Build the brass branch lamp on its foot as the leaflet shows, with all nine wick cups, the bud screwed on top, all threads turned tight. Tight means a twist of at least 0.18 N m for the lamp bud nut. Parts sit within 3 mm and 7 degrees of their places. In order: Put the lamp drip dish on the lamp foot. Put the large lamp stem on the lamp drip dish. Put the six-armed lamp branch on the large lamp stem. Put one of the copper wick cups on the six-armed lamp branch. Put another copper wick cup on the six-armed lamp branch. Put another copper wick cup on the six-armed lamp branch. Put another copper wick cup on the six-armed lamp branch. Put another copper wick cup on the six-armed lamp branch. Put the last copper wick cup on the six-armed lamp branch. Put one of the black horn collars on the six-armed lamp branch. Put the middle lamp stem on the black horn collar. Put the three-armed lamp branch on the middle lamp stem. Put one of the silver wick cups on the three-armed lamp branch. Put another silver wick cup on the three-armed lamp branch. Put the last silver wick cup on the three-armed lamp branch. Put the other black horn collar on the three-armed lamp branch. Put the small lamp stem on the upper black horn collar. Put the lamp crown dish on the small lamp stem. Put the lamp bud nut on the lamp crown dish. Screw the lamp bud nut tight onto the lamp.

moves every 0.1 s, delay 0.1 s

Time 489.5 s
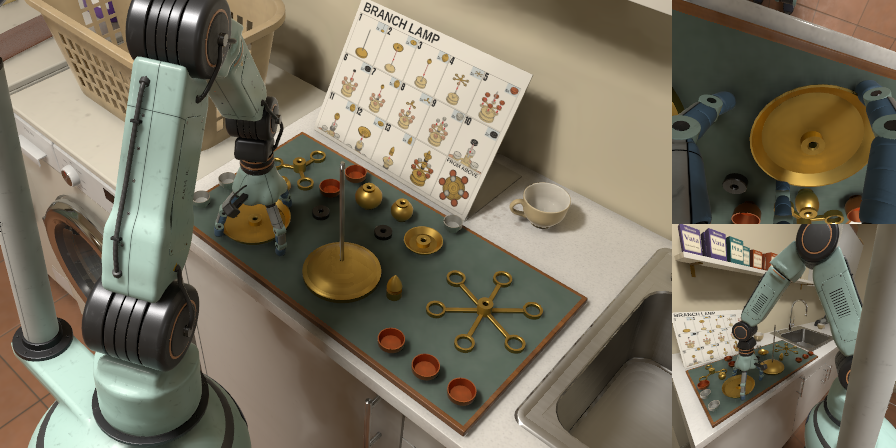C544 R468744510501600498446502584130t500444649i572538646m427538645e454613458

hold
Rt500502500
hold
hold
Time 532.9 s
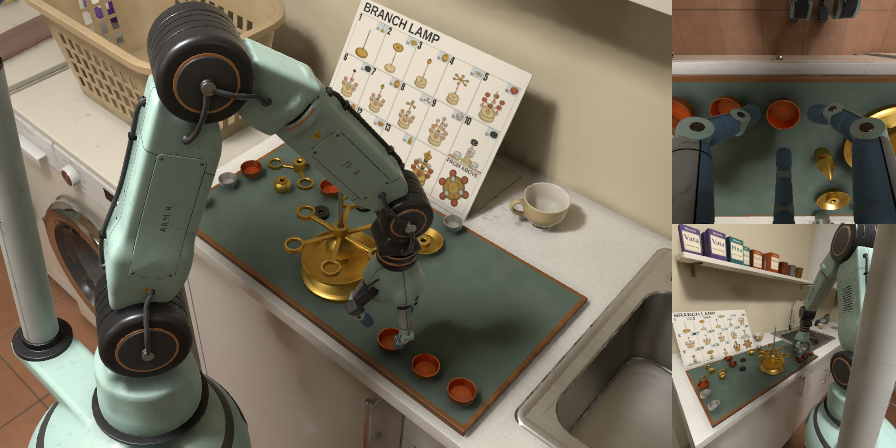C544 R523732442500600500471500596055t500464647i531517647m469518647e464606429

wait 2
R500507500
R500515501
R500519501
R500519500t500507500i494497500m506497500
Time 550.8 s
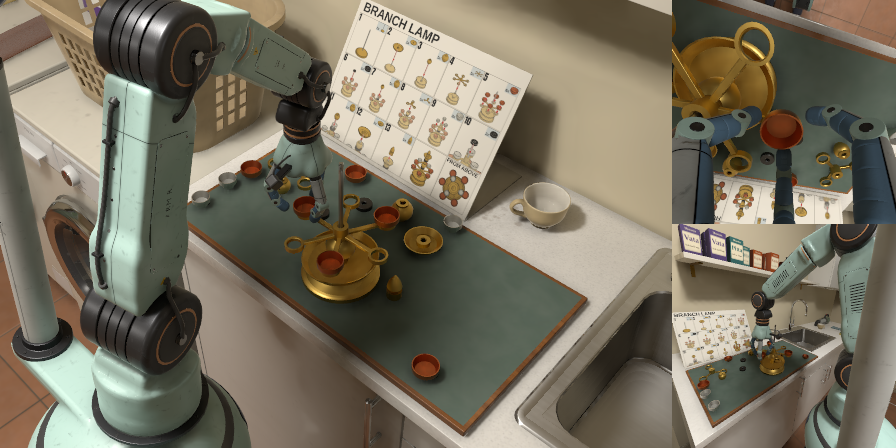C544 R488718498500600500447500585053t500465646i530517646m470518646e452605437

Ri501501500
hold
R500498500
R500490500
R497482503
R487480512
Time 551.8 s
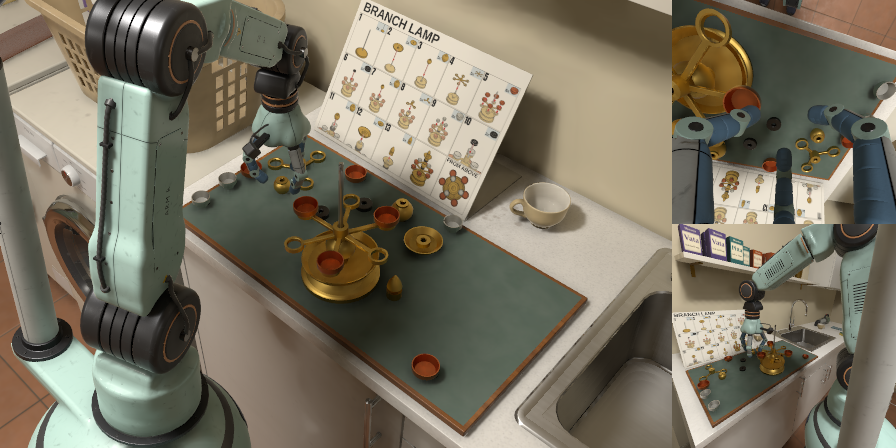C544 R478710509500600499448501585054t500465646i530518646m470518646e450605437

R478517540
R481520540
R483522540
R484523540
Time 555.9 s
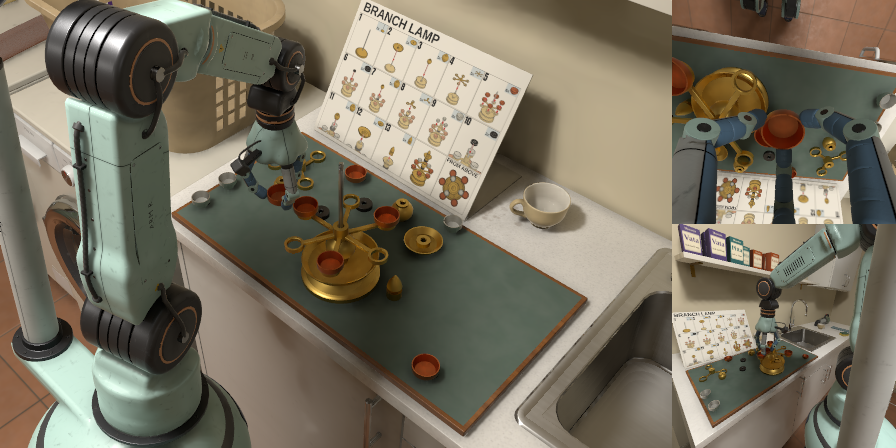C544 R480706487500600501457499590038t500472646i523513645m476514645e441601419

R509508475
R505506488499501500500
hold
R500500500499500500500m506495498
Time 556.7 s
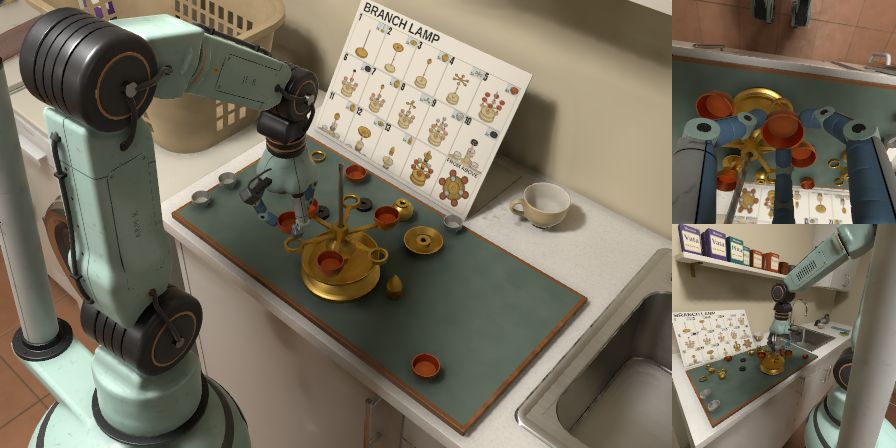C544 R483709478500600500459500591038t500472646i523513645m476513646e439601417

R502518499
R501517500
R500513500
R500508500t500504498i496498498m505496498
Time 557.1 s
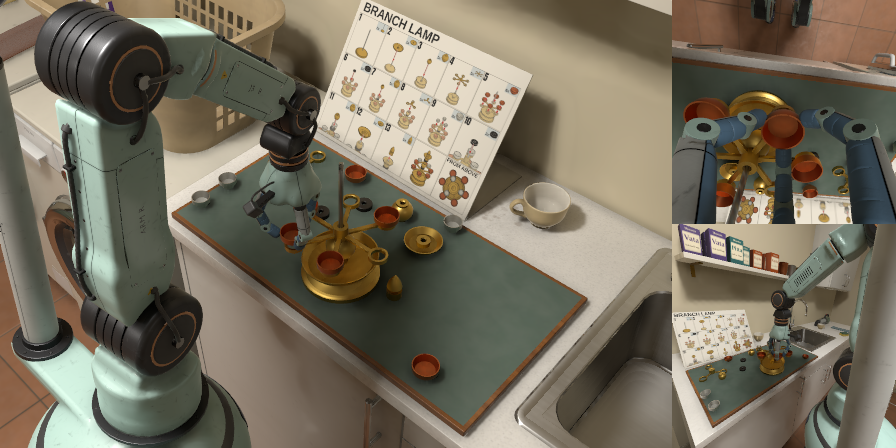C544 R484717478500600500459500591038t500472646i523513645m476513646e443601422

R500504500t500501500i499499500m502499500
Rt500499500i501501500m499501500
Rt500497500i503502500m497502500
Rt500495500i504502500m496502500
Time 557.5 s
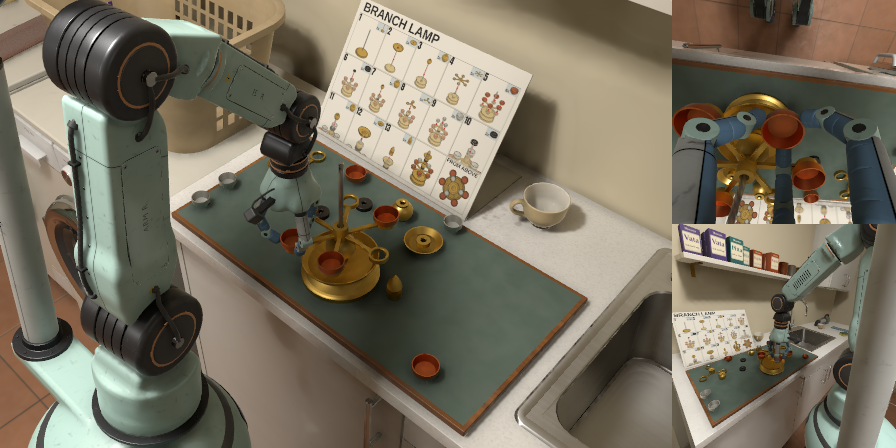C544 R484718478500600500459500591040t500471646i524513646m475514646e443602423

Rt500496500
Ri504502500m497502500
Rt500498501i503502501
Ri503502501m498502501
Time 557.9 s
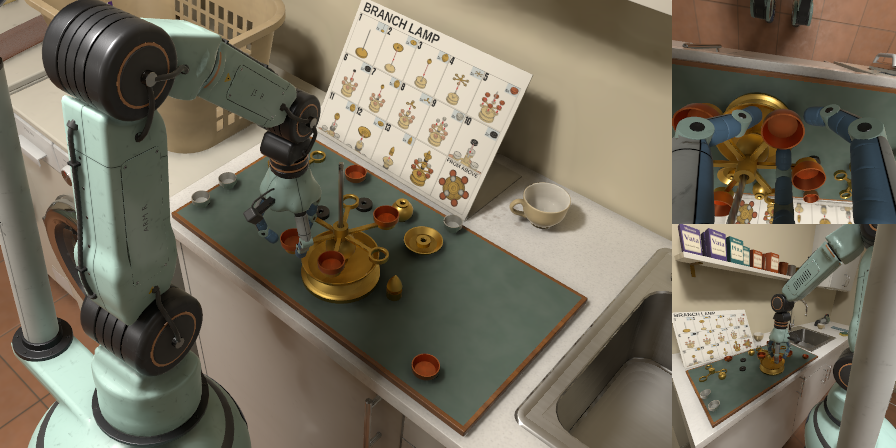C544 R484718478500600500459500591051t500466646i529516646m471517646e443602423

Ri502502501
Rt500499500
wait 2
R500489499
R500477496
R501469485500501500500
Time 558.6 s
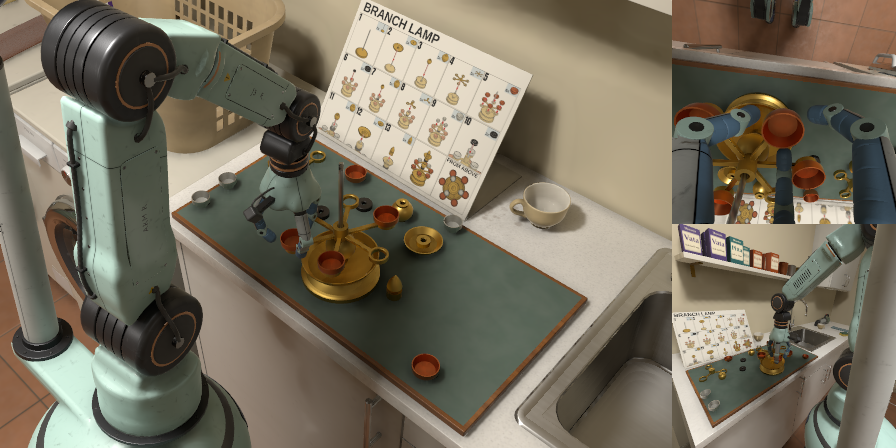C544 R484717477500600500459500591054t500465646i530517646m469518647e442601421

R503467473500502500500
R512475465500502500500
R521487461500502500500
R530504464499502500500
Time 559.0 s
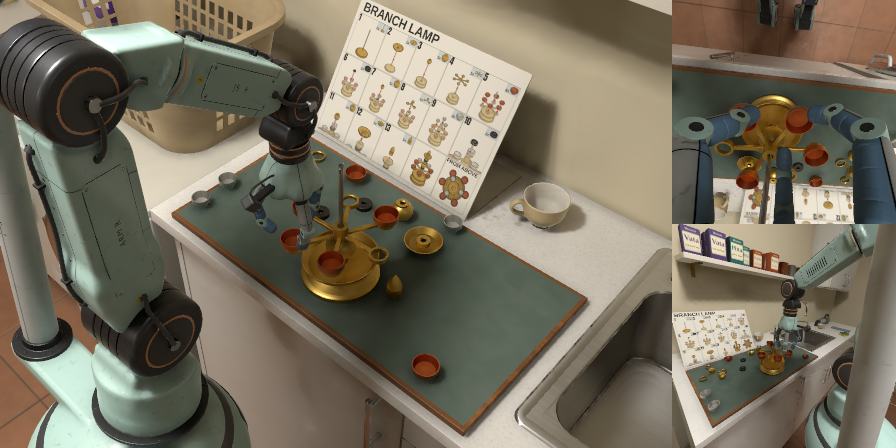C544 R486704467500600501461499592054t500465646i530518646m469518647e432601411

R536517469499503500500
R539523473499503500500
R540525474499502499500
R539527474499502499500
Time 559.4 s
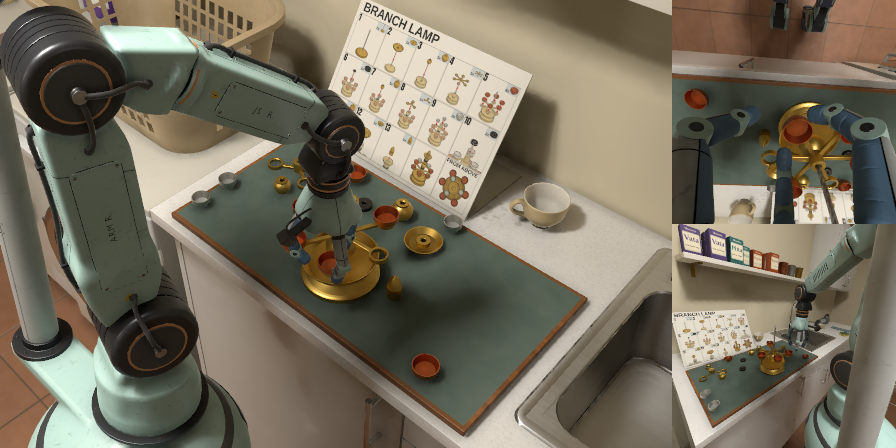C544 R501708453499600501465499593054t500464646i530518646m469518647e434601418

R539527474499503499500
R540526475499503499500
R540527475499502499500
R539527475500502499500
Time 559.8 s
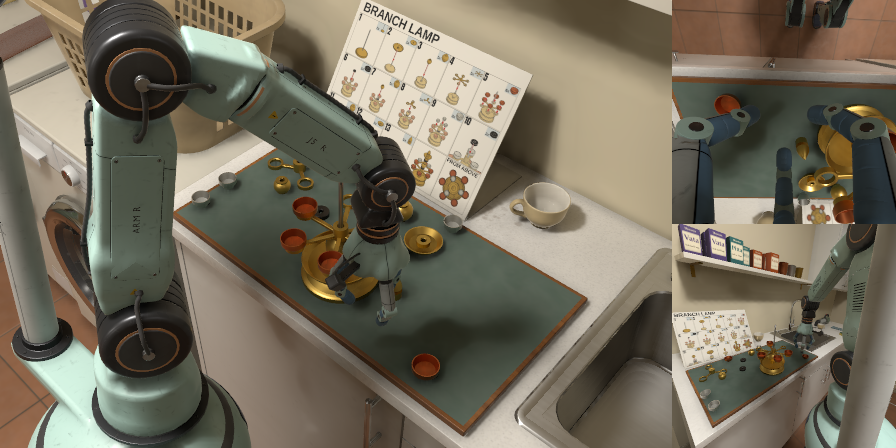C544 R518720441499600500468500595054t500464646i530518646m469518647e452603425

R537525476500502499500
R530521480499502499500
R522516486499502499500
R511508493
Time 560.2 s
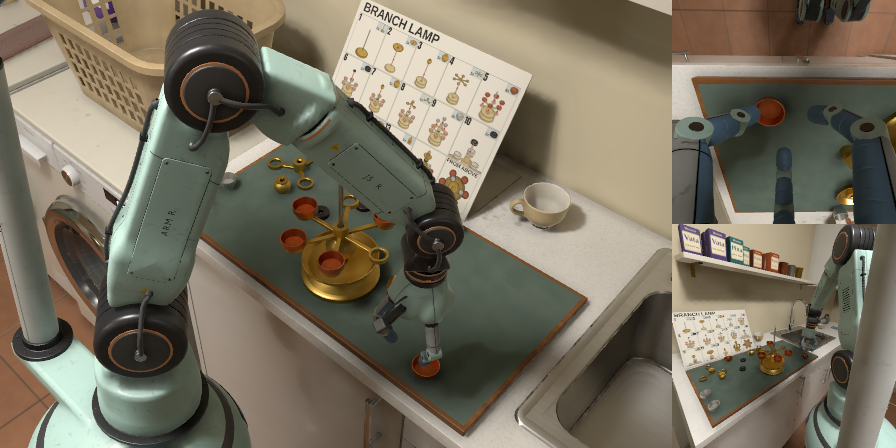C544 R533730431499600500471500596054t500464646i530518646m469518647e470608427

hold
hold
hold
R500508501
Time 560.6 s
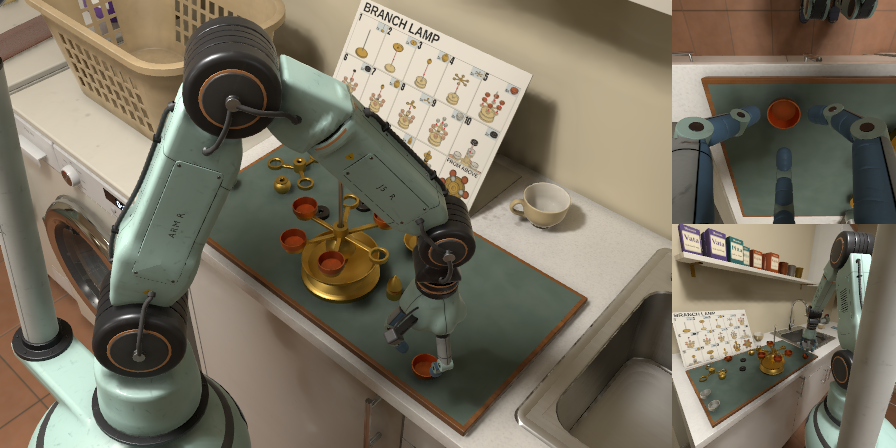C544 R536732429500600500471500596054t500464646i530518646m469518647e473609426

R499515501
R499519500
R499519500t500506500i495497500m506497500
R499516500t500512500i490494500m511494500
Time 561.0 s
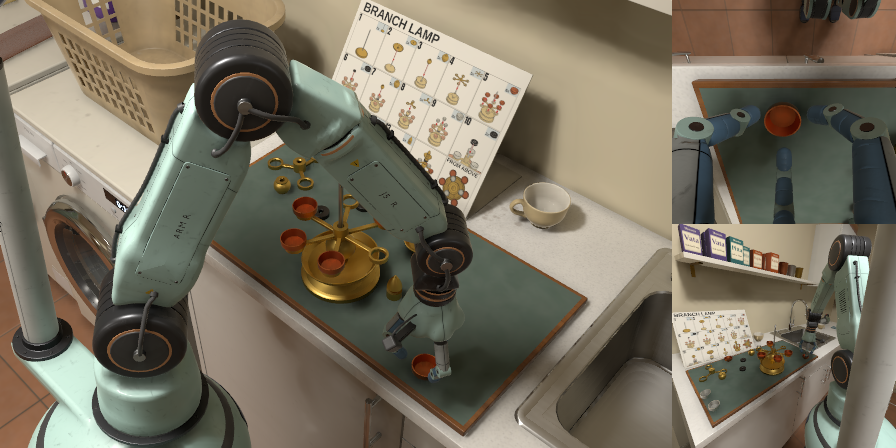C544 R536737429500600500471500596054t500464646i530518646m469518647e476611427

R500510500t500512500i490494500m511494500
R500505500t500500499i499499499m502498498
Rt500500498i498499498m505496497
Rt500504497i493496496m508494495
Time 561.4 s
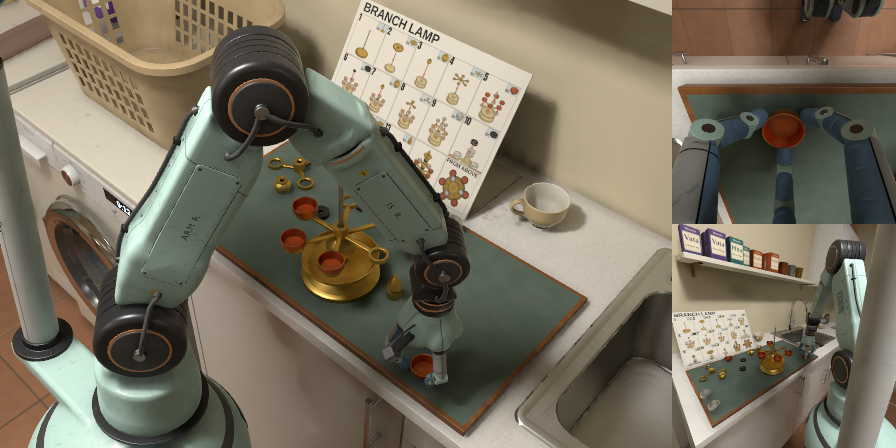C544 R536742430500600500471500596039t500472647i524514647m476515648e480612427

hold
R500499499t500508498i492495497m510494497
R500492500m509495497
R499484502
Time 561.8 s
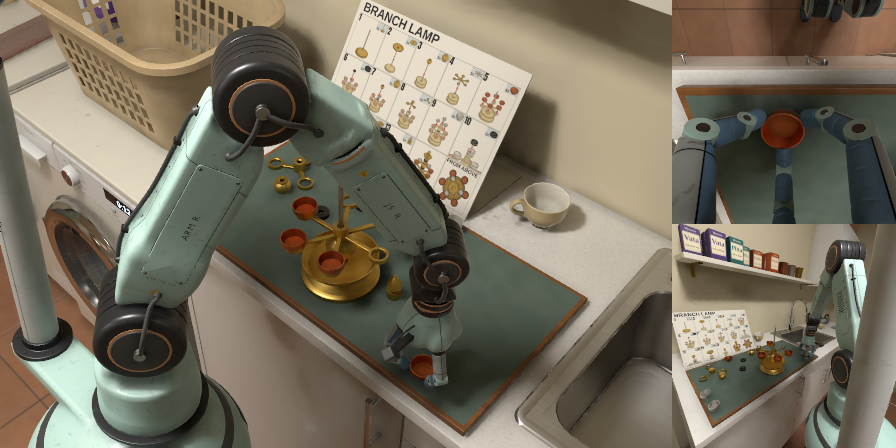C544 R535742429500600500471500596038t500472646i523513645m477513646e480613427

R496476509
R492470518m509494497
R488468528
R485470534
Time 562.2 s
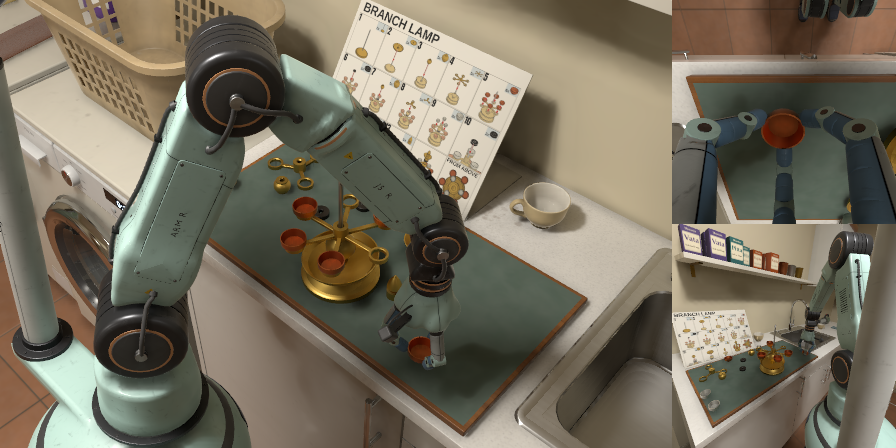C544 R534733434500600500472500596038t500472646i523513645m477514646e472609428

R484471536
R484472536
R484472536
R484474536
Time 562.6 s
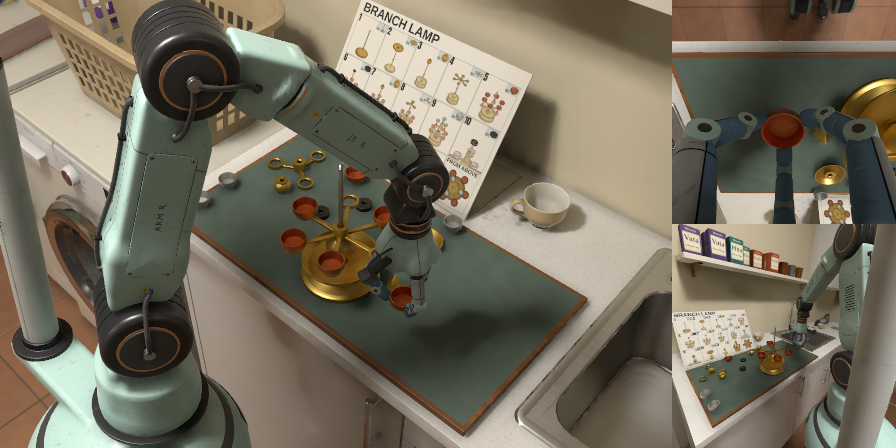C544 R527719449501600499472501596038t500472646i523513645m477514646e459605429

R484477536
R485481534
R488488528m508493496
R492495519
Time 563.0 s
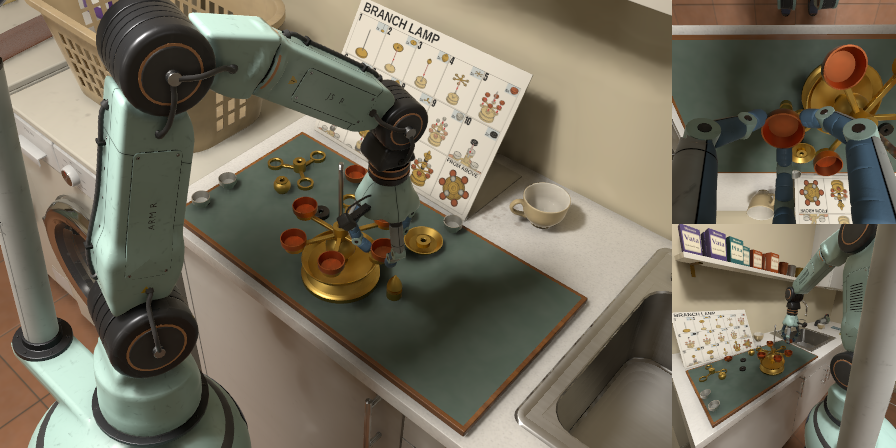C544 R520709465501600499472501596038t500472646i523513645m477514646e453603428

R497499510
hold
R500500500
hold
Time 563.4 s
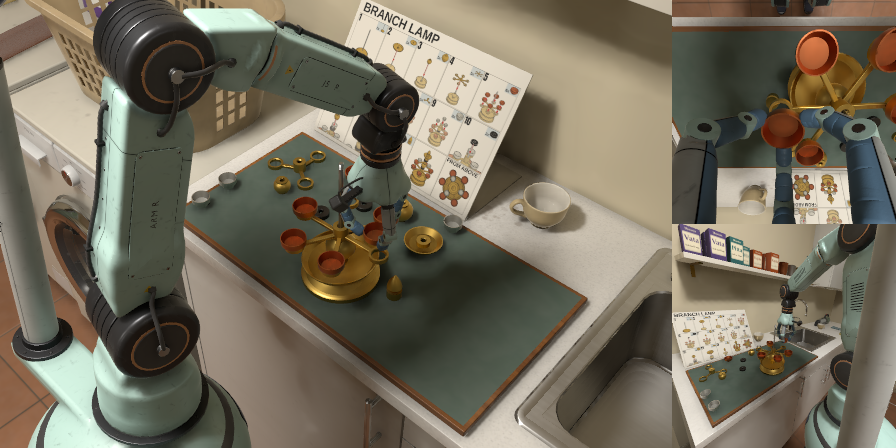C544 R518708470500600500472501596038t500472646i523513645m477513646e453604429

R500501499
R502508499
R504515500
R503518500
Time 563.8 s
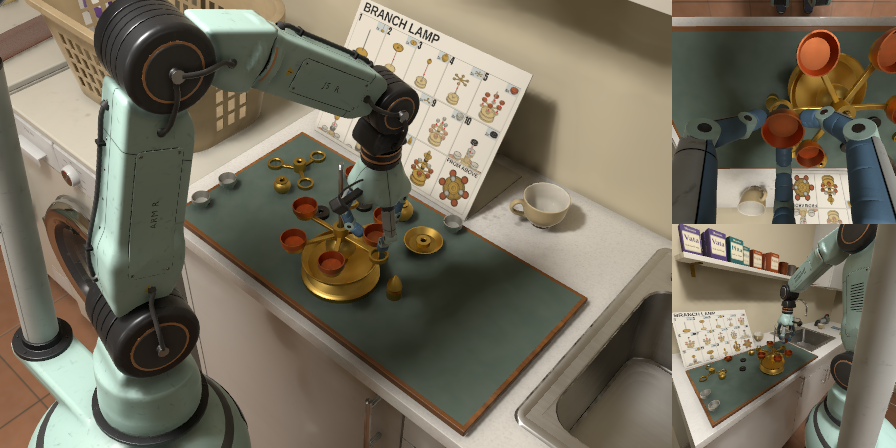C544 R518709470500600500472500596038t500472646i523513645m477513646e454604430

R502518500
R500514499
R500509499t500506498i495497498m506495497
R499504499t500502499i498499499m502498499
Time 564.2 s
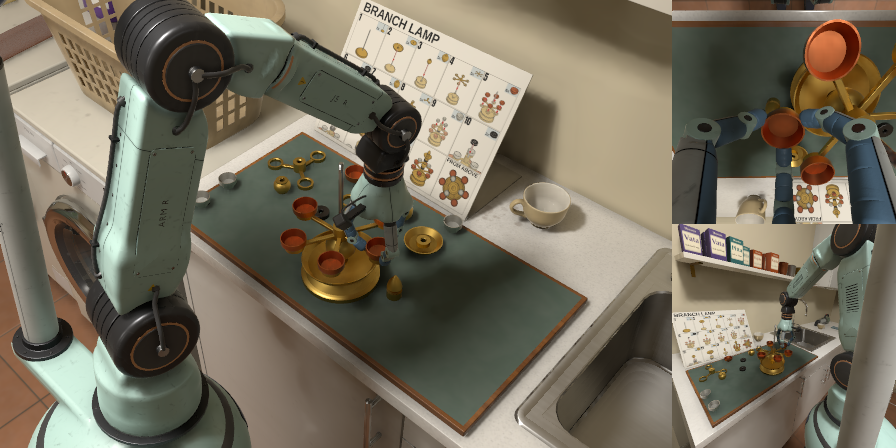C544 R519717470500600500472500596038t500472646i523513645m477513646e458605432

Rt500499500i501501500m499501500
R499500499t500497500i503502500m497502500
Rt500495500i504502500m496502500
Rt500493500i506503500m494504500
